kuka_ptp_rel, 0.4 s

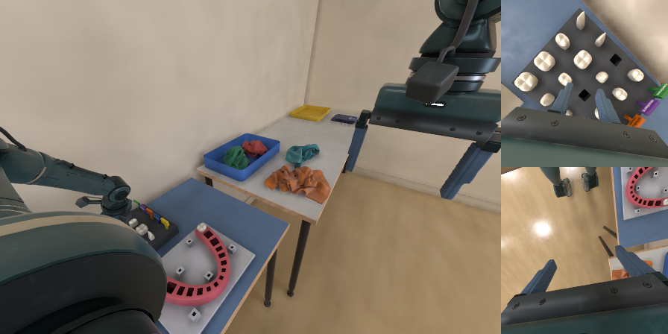R joints 125 11 -94 80 -56 98 -109, 417 6 493, 0 0 -100, 0 100 0, 110. L joints 12 104 -65 88 84 -49 -59, 179 695 115, -21 32 -92, 84 54 -1, 43. Torso joints 435. Base. Camera 103 52 646, 70 49 -52, 58 -82 0

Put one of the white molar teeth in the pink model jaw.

L: PTP_REL {A1 -1.90, A2 3.42, A3 -6.46, A4 1.75, A5 -5.44, A6 12.88, A7 -8.80}
